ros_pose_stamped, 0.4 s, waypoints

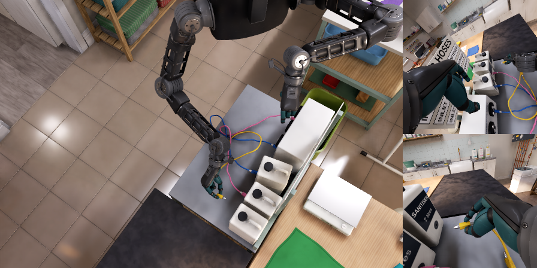R 625 -307 82, 61 20 -76, 31 -95 1, 1, tips 13 34 124, 24 56 126, 7 43 65, -10 42 57. L 463 -2 407, 2 -1 -100, -94 34 -2, 41, tips 15 -8 124, 15 -85 125, 7 -43 74, -10 -40 66. Base. Camera 984 -396 1638, -39 6 -92, 26 96 -5
right_pose: {position: {x: 0.6248, y: -0.3072, z: 0.0825}, orientation: {x: -0.927, y: -0.149, z: -0.339, w: 0.051}}
right_gripper: {position: 0.0009}
right_thumb: {thumb_x: 0.0130, thumb_y: 0.0337, thumb_z: 0.1244}
right_index: {index_x: 0.0244, index_y: 0.0557, index_z: 0.1260}
right_middle: {middle_x: 0.0067, middle_y: 0.0435, middle_z: 0.0646}
right_ring: {ring_x: -0.0104, ring_y: 0.0418, ring_z: 0.0568}
left_pose: {position: {x: 0.4635, y: -0.0024, z: 0.4066}, orientation: {x: -0.573, y: 0.819, z: -0.007, w: 0.004}}
left_gripper: {position: 0.0413}
left_thumb: {thumb_x: 0.0151, thumb_y: -0.0079, thumb_z: 0.1240}
left_index: {index_x: 0.0151, index_y: -0.0852, index_z: 0.1251}
left_middle: {middle_x: 0.0065, middle_y: -0.0433, middle_z: 0.0739}
left_ring: {ring_x: -0.0102, ring_y: -0.0405, ring_z: 0.0656}
base: {forward: 0.0000, left: 0.0000, turn_left: 0.000}

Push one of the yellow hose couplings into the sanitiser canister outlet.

right_pose: {position: {x: 0.6726, y: -0.3191, z: 0.0615}, orientation: {x: -0.883, y: -0.319, z: -0.325, w: 0.116}}
right_gripper: {position: 0.0000}
right_thumb: {thumb_x: 0.0202, thumb_y: 0.0582, thumb_z: 0.1152}
right_index: {index_x: 0.0202, index_y: 0.0331, index_z: 0.1147}
right_middle: {middle_x: 0.0066, middle_y: 0.0439, middle_z: 0.0635}
right_ring: {ring_x: -0.0104, ring_y: 0.0422, ring_z: 0.0563}
left_pose: {position: {x: 0.4635, y: -0.0025, z: 0.4069}, orientation: {x: -0.573, y: 0.819, z: -0.007, w: 0.005}}
left_gripper: {position: 0.0411}
left_thumb: {thumb_x: 0.0151, thumb_y: -0.0078, thumb_z: 0.1240}
left_index: {index_x: 0.0148, index_y: -0.0855, index_z: 0.1250}
left_middle: {middle_x: 0.0066, middle_y: -0.0436, middle_z: 0.0732}
left_ring: {ring_x: -0.0102, ring_y: -0.0403, ring_z: 0.0651}
